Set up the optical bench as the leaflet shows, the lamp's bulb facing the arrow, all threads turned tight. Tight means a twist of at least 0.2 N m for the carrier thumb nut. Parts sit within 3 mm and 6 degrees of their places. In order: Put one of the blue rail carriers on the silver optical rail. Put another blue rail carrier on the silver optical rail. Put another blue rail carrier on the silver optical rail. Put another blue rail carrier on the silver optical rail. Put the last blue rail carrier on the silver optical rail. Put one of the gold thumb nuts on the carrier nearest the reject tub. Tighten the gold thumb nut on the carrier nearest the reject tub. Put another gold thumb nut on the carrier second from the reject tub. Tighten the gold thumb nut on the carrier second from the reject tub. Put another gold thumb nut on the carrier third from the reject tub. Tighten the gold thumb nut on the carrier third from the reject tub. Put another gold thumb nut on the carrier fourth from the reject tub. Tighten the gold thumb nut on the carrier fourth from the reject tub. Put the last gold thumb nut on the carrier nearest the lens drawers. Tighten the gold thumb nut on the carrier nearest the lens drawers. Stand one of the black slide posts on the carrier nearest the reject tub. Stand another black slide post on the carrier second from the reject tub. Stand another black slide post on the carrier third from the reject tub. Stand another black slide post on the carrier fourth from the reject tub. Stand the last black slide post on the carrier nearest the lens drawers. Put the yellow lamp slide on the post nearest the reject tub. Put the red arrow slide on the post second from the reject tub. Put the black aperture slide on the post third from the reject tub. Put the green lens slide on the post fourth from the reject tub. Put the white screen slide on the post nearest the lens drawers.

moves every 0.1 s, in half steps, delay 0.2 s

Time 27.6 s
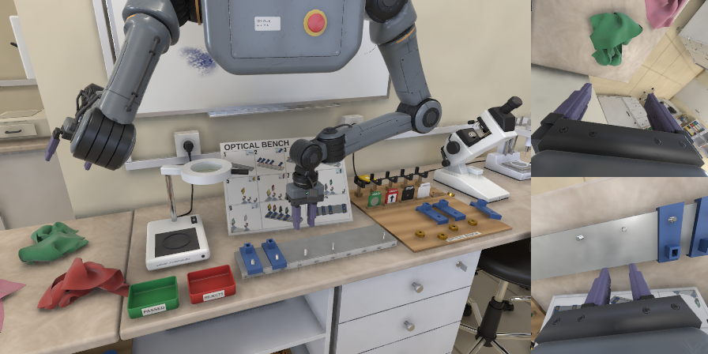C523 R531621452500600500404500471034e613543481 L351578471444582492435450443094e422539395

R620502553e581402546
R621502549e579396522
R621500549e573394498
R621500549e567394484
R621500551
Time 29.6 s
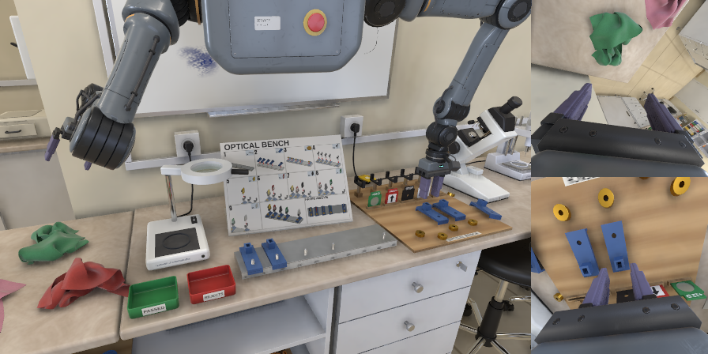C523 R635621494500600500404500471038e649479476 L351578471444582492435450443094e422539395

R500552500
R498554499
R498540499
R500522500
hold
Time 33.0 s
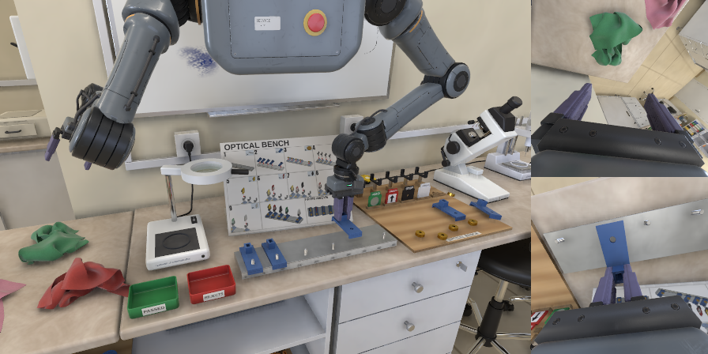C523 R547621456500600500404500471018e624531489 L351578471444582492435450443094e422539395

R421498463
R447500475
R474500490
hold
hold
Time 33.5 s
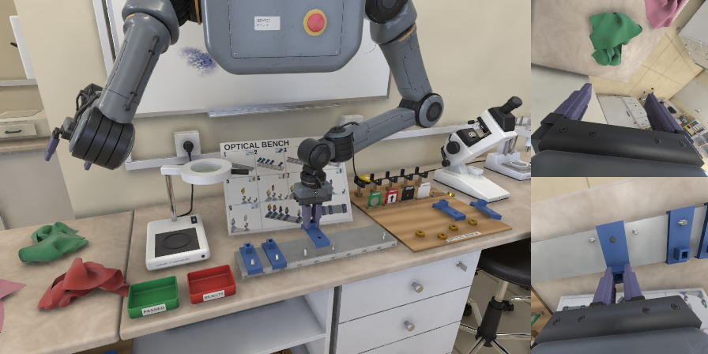C523 R528621448500600500404500471018e610545482 L351578471444582492435450443094e422539395

hold
hold
R479504492
R460508487
R456512486
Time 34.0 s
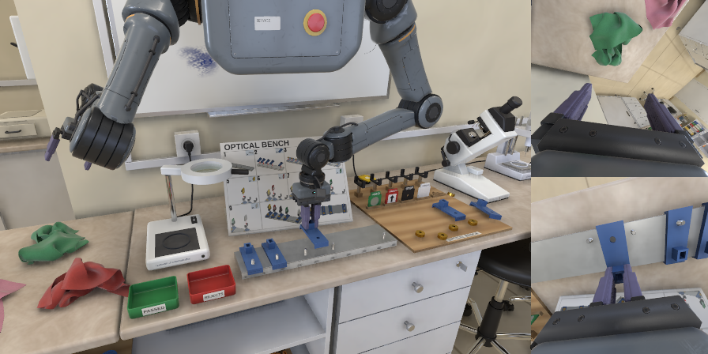C523 R527621448500600500404500471018e608546481 L351578471444582492435450443094e422539395

R468516489
R485516494
R496516499
R500518500
R502520501
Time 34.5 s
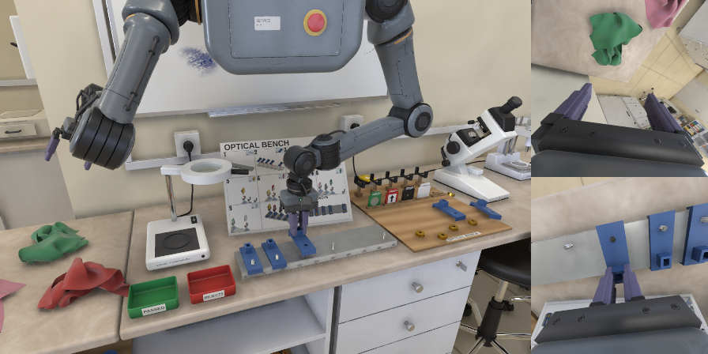C523 R519625445500600500404500471018e601550478 L351578471444582492435450443094e422539395

R500522500
R500522500
R500514500
hold
hold
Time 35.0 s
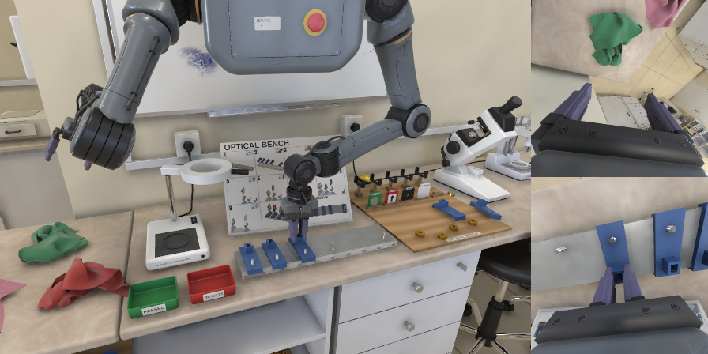C523 R520631445500600500404500471018e600551478 L351578471444582492435450443094e422539395

R500502500500500500516
hold
hold
hold
hold
hold
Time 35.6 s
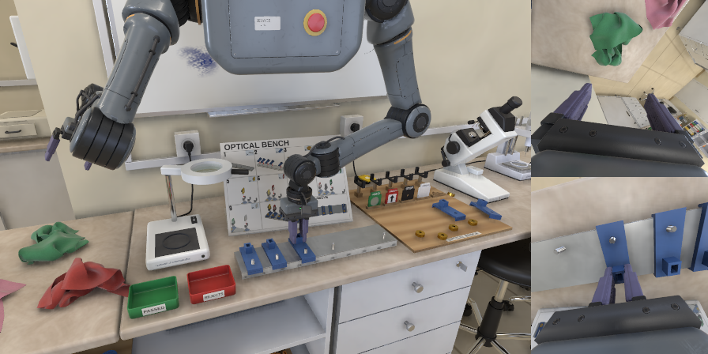C523 R520631445500600500404500471034e600551478 L351578471444582492435450443094e422539395

R500488500
R502468501
R521458508
R552464523
R583476536
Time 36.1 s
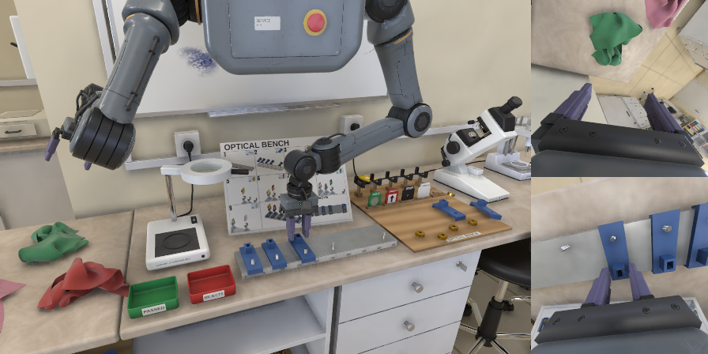C523 R521625446500600500404500471034e603549479 L351578471444582492435450443094e422539395

R606486544
R615492549e591416538
R617498550e586406533
R619500550500500500504e580400518
R619500548e575396500
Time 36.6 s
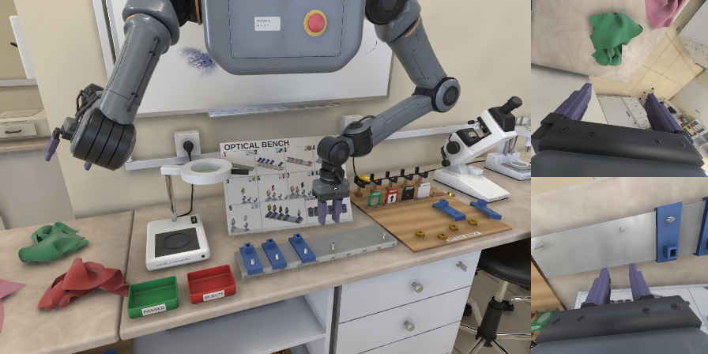C523 R550621458500600500404500471034e626529488 L351578471444582492435450443094e422539395

R619500548e566396487
R617500550
R617502550
R619500550
R618500552
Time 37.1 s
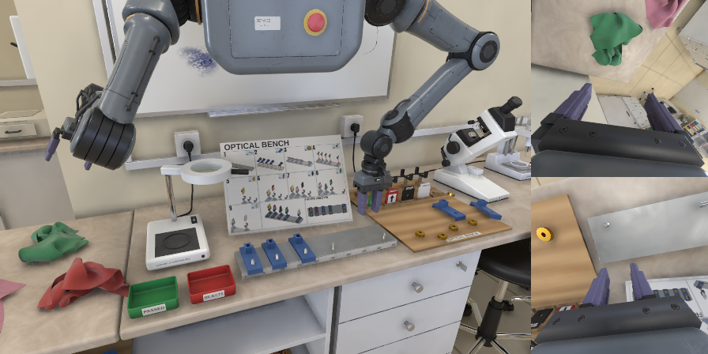C523 R583621471500600500404500471038e644501484 L351578471444582492435450443094e422539395

R619500550
R617500550
R619500550
R619500550
R617500550
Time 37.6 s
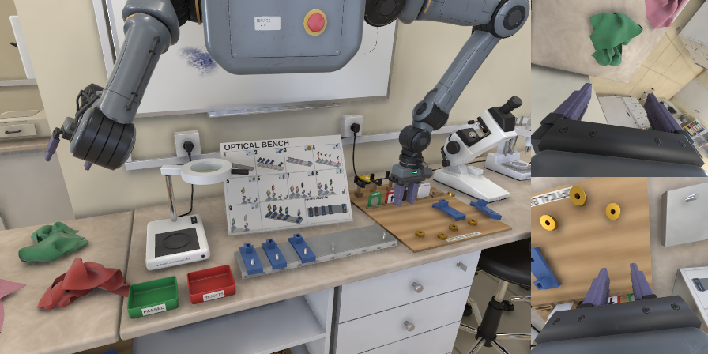C523 R616621484500600500404500471038e649482477 L351578471444582492435450443094e422539395

R617500550
R615500549
R600500543
R572500531
R541500518
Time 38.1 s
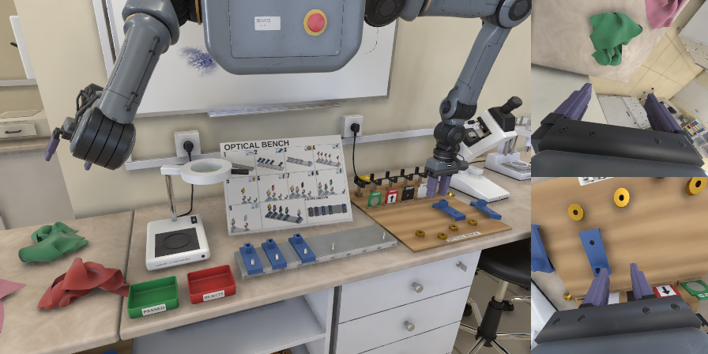C523 R647621497499600500404500471038e650479476 L351578471444582492435450443094e422539395

R517500507
hold
hold
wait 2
R500526500500498500500
R499550502
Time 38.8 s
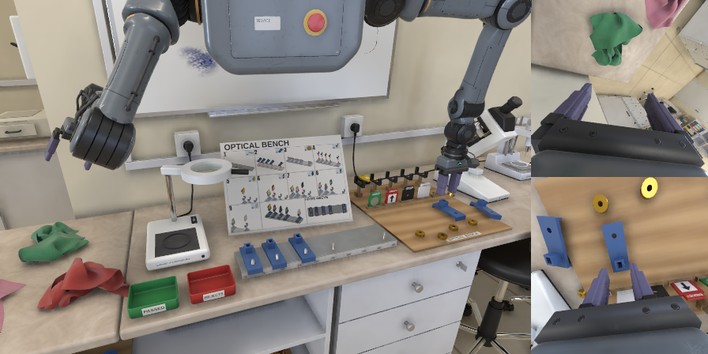C523 R653621499500600500404500471038e649479476 L351578471444582492435450443094e422539395

R496554501
R498542499
R502522499
R502506501
hold
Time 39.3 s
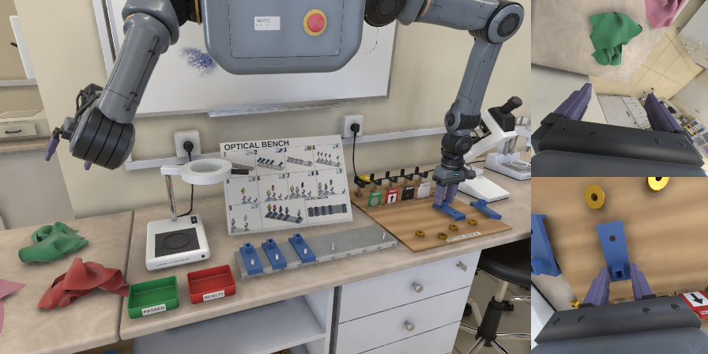C523 R652632499500600500405500470038e647489481 L351578471444582492435450443094e422539395

R498500501500500500462
hold
R500500500
hold
hold
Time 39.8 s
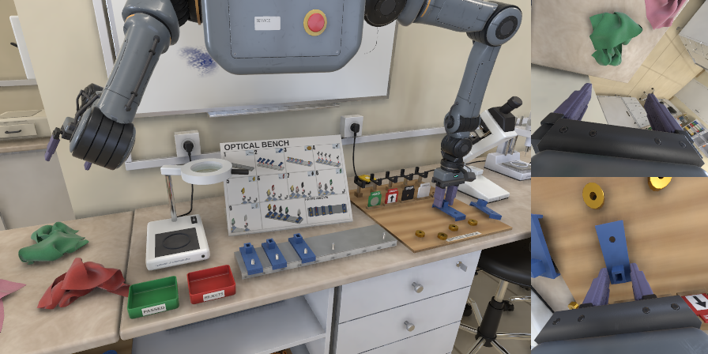C523 R652632499500600500405500470038e647489481 L351578471444582492435450443094e422539395

hold
hold
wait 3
R489484495
R470468487
R443462474
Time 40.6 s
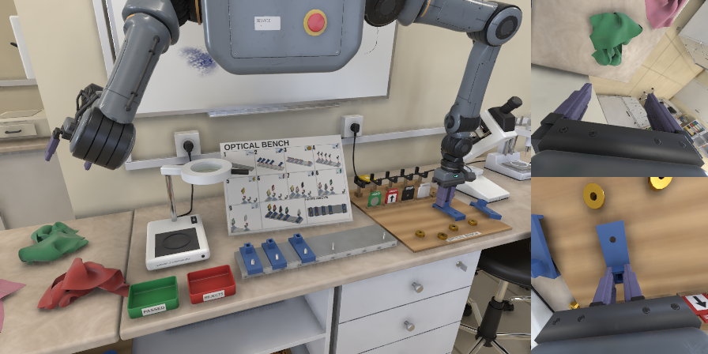C523 R652632499500600500405500470018e648488480 L351578471444582492435450443094e422539395

R413464461
R397470454
R393476451
R394482449
R391490451
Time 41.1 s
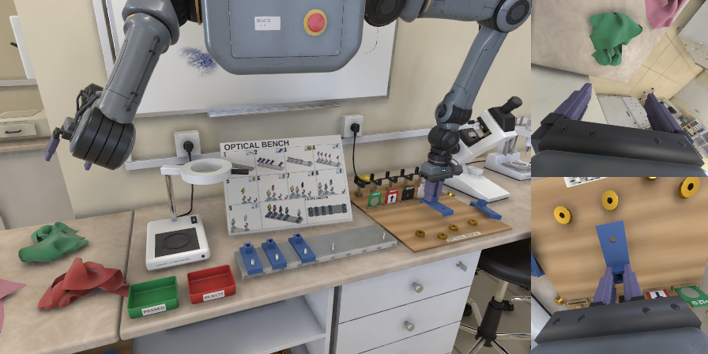C523 R631623490500600500405500470018e649480476 L351578471444582492435450443094e422539395

R389496450
R389498450
R389500450e485558525
R389500450e479568531
R390500455
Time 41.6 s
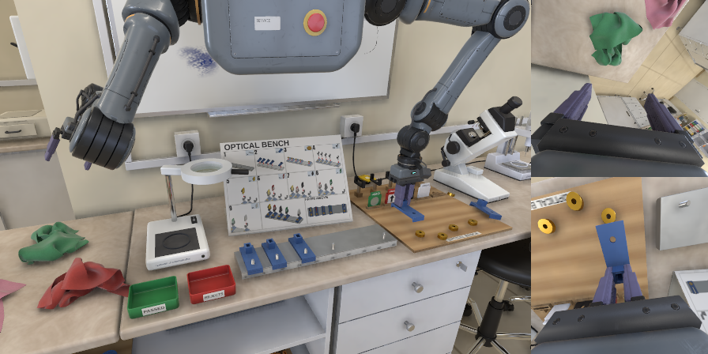C523 R601621477500600500405500470018e647490480 L351578471444582492435450443094e422539395

R390500448
R390500448
R390498448500502500500
R393498451e440596514
R400500455e434590513
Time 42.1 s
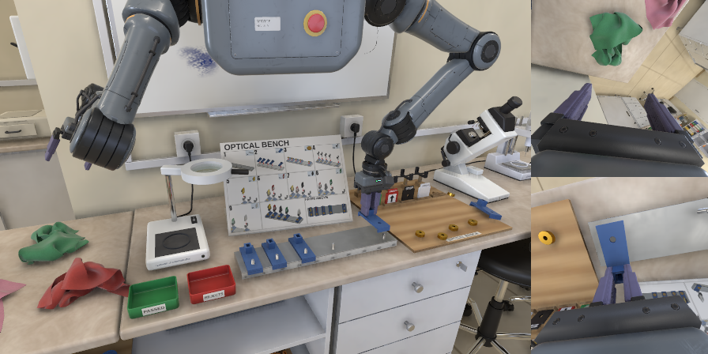C523 R570621463500600500405500470018e637514486 L351578471444582492435450443094e422539395

R422500466e445570505
R449500475e461546499
R477498487e481522501
Re496506501
hold
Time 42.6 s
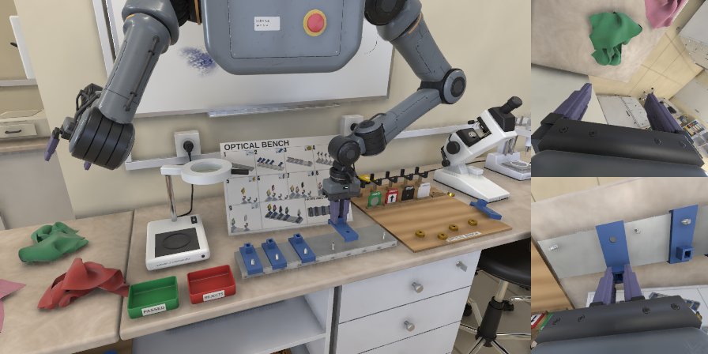C523 R549621454500600500404500471018e624531488 L351578471444582492435450443094e422539395

hold
R479506494
R460510489
R458512486498500499500
R470516489
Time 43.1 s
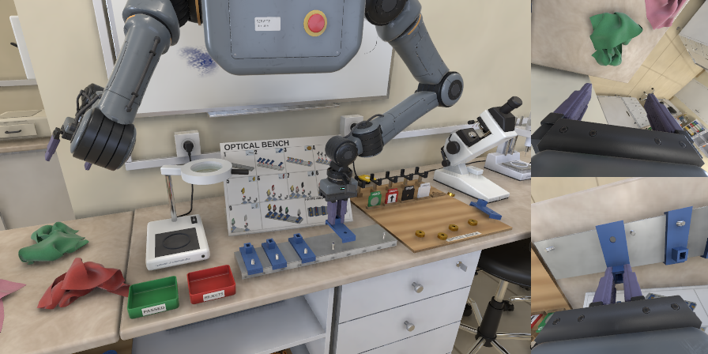C523 R545621453500600500404500471018e622535486 L351578471444582492435450443094e422539395

R485518494
R494516498
R500516500
R502518501e493504504
R500522500e491504504
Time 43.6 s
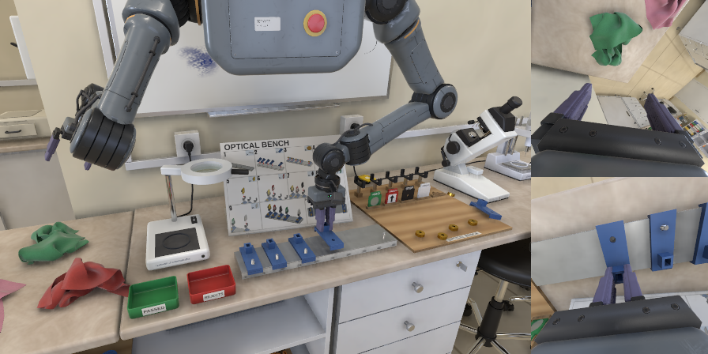C523 R540626451500600500404500471018e618539482 L351578471444582492435450443094e422539395

R499524502e493506494
R501514498e498504493
Re498502499
hold
hold
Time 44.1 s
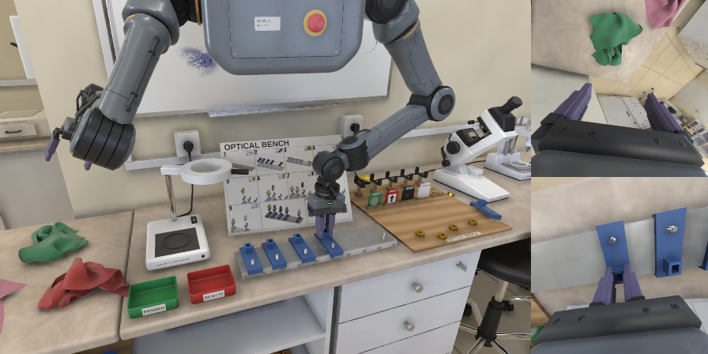C523 R540631451500600499404500471018e617540482 L351578471444582492435450443094e422539395

R500502500500500500516
hold
hold
hold
hold
hold
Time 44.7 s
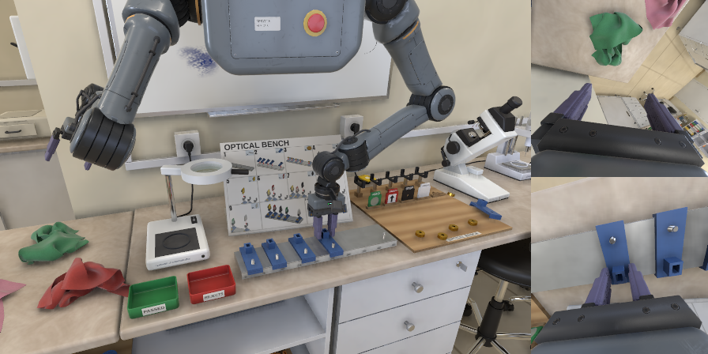C523 R540631451500600499404500471034e617540482 L351578471444582492435450443094e422539395

R500496500
R502480501
R508462502
R531458507496502501500
R561462513492504500500
R595468516492504500500
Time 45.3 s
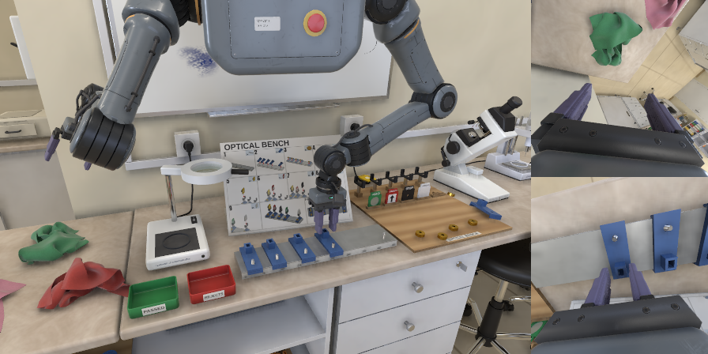C523 R542624452500600498404499471034e622536481 L351578471444582492435450443094e422539395

R612472523494506500500
R617480529495508503500
R619488527499506504500
R619494527501506504500
R619498527501506504504
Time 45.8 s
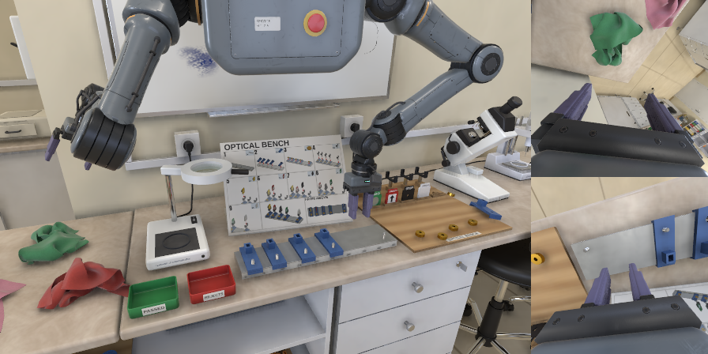C523 R572618458498600493403497477034e643507477 L351578471444582492435450443094e422539395

R619500529503506505500
R621500528505508505500
R621500528505508505500
R620500530505506505500
R619500529505506505500
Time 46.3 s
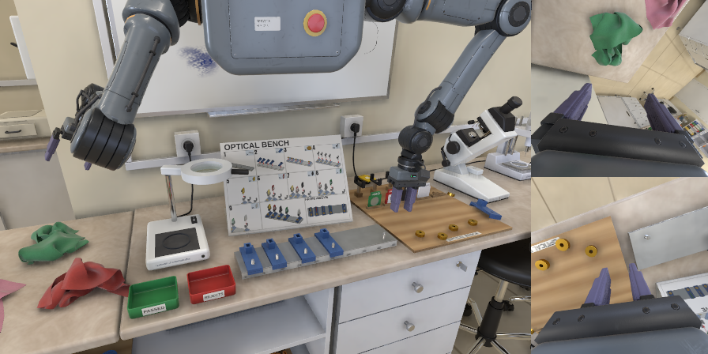C523 R606617465493600496402493483038e649481475 L351578471444582492435450443094e422539395

R619500529505506505500
R619500527507506506500
R619500529507508506500
R621500528506508508500
R619500529506506508500
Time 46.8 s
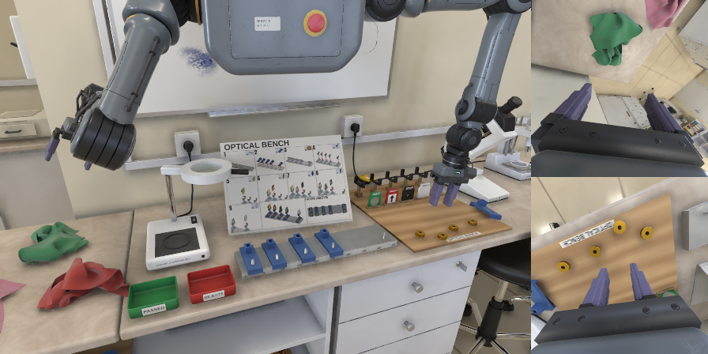C523 R639617473487599502401488489038e650472475 L351578471444582492435450443094e422539395

R619500529507506506500
R619500529507508506500
R619500529507508506500
R617500529507506506500
R601502531505504505500
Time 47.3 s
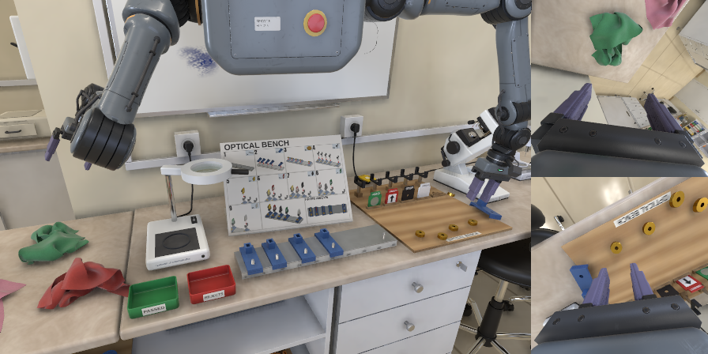C523 R673617481481598509402481495038e650480475 L351578471444582492435450443094e422539395

R586504535505504504500
R558508543503504503500
R522516554
R499520564502502499500
R490520557
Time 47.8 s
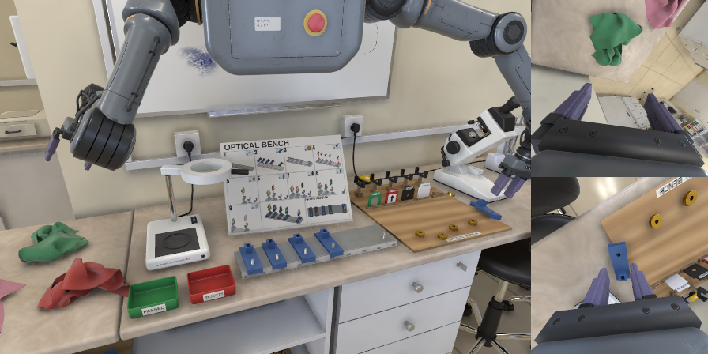C523 R692619491476596512403477497038e646499474 L351578471444582492435450443094e422539395

R492514537
R496506515
hold
hold
hold
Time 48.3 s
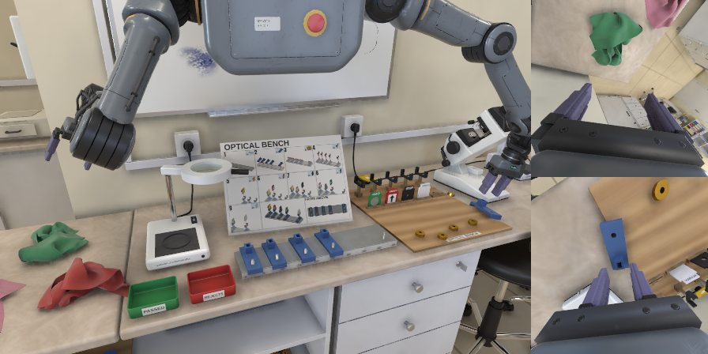C523 R690622500477596513403477498038e645501477 L351578471444582492435450443094e422539395

R493526504499500502500
R488550507498500501500
R484554506
R492540508e465570498
R497522503e474546497
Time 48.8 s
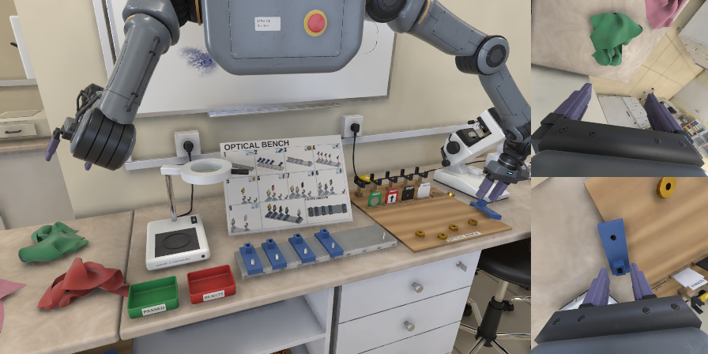C523 R688630501476596512403476498038e641512478 L351578471444582492435450443094e422539395

Re492514500
hold
R502500501500500500462
hold
hold
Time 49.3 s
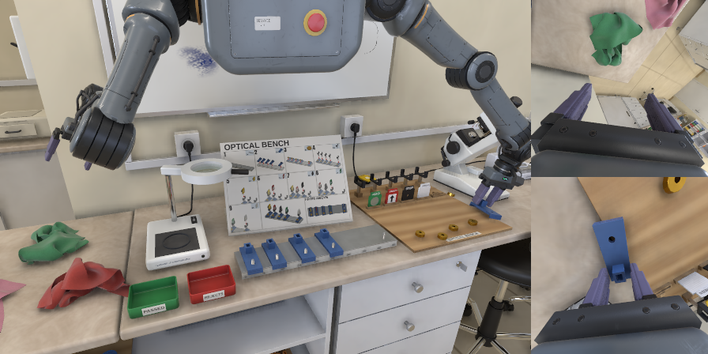C523 R688633501477596512403477498038e637518477 L351578471444582492435450443094e422539395

hold
hold
hold
hold
hold
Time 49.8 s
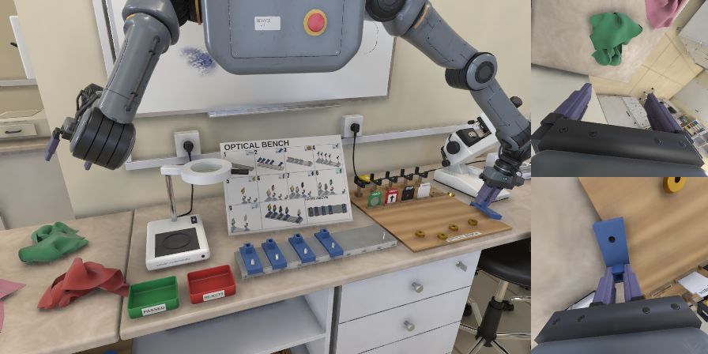C523 R687633501476596512403477498018e637518477 L351578471444582492435450443094e422539395

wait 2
R505486491
R509470482
R517458468
R521454456
R520456452
R512460451
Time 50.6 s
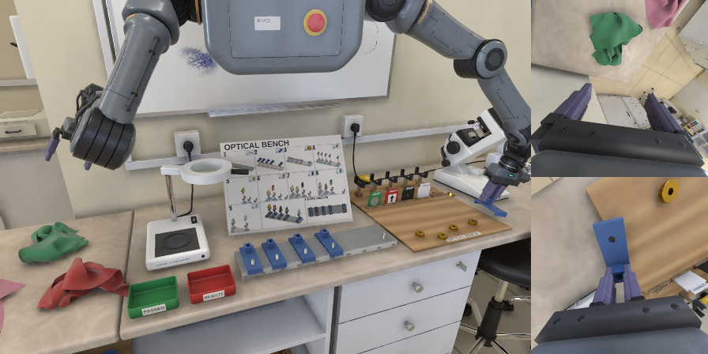C523 R690626496477597512403477498018e643506475 L351578471444582492435450443094e422539395

R483466456501498498500
R449474461503494497500
R416486468503492497500
R393496474504492495500
R380500475502492494500
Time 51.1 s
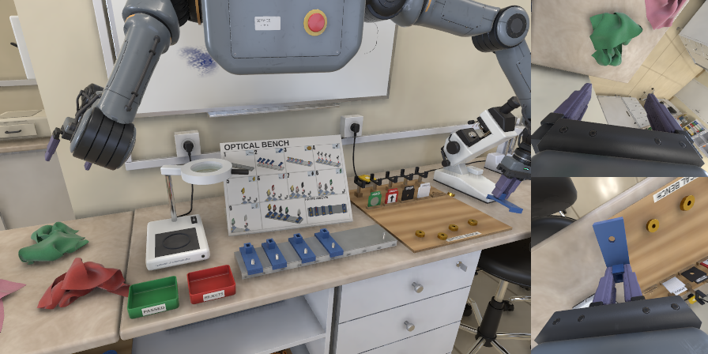C523 R685617484479597513402479495018e649486474 L351578471444582492435450443094e422539395

R378500476502492494500
R378500476504492495500
R378500476504492495500
R379500478504492495500
R379500478504492495500
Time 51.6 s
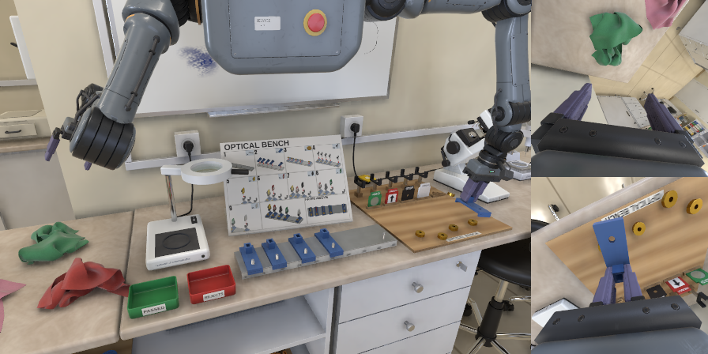C523 R652617478484598515402486487018e650474474 L351578471444582492435450443094e422539395

R380500477504492495500
R380500477502490494500
R382500477502490494500
R382502477504492495500
R384506478504492493500
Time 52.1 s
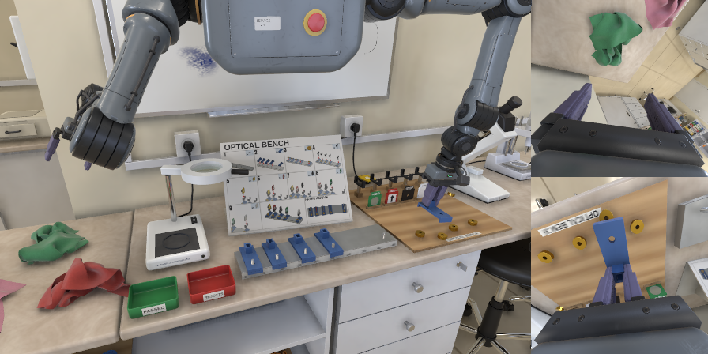C523 R619617472489598517403493478018e650479474 L351578471444582492435450443094e422539395

R388510477502492492500
R412512481502494494500
R441510488
R473506494501498498500
R492502500
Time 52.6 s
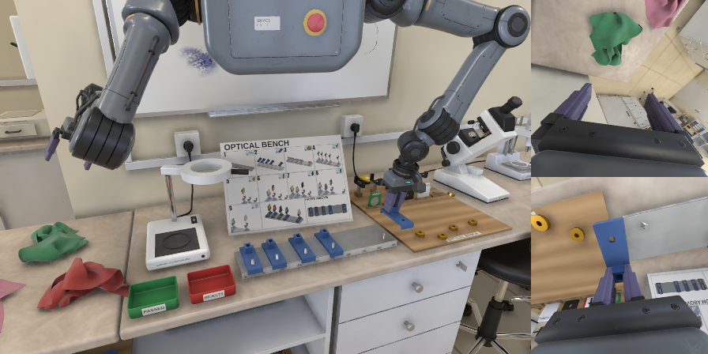C523 R590619467494598518404499471018e647498472 L351578471444582492435450443094e422539395

hold
hold
R481504495
R462510487
R456514486
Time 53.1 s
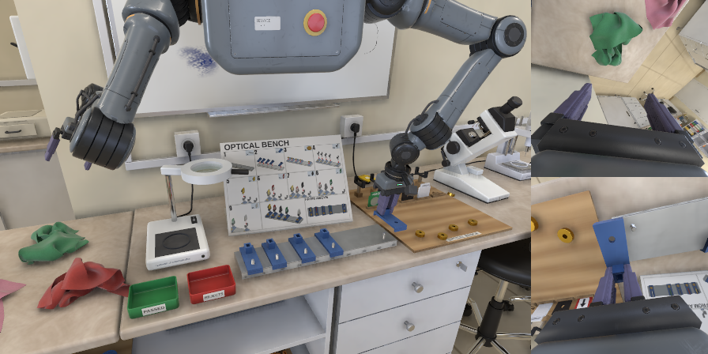C523 R588620467494598518404500471018e646499472 L351578471444582492435450443094e422539395

R468516489
R485518496
R494516498e492516506
R500516500
R499520502
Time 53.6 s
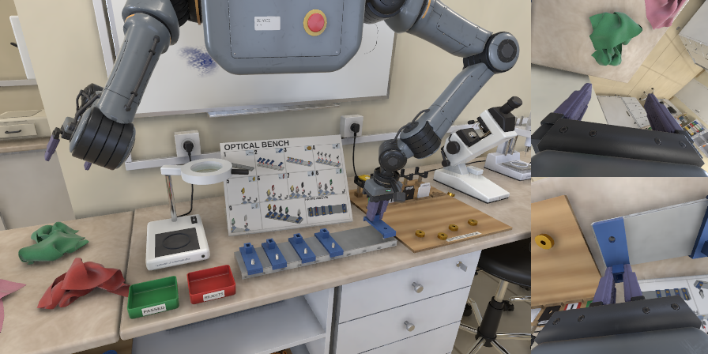C523 R579625464494598518404500471018e643510470 L351578471444582492435450443094e422539395

R500524500
R500522500
R501514498498500499500
R500504500
hold
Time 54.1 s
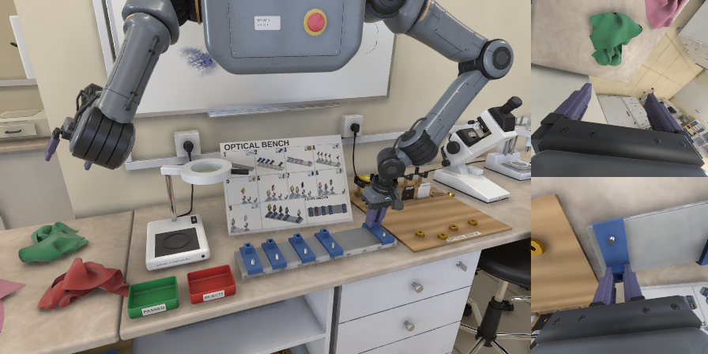C523 R579630464494598518404500471018e641513471 L351578471444582492435450443094e422539395

hold
R500502500500500500516
hold
hold
hold
hold
